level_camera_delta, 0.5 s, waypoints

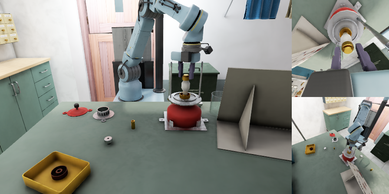R 161 203 684, 1 100 0, -72 1 70, 36. Base. Camera 405, -1 39 92, 100 3 0

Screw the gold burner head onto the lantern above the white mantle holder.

R504500518499373501500 B500500500
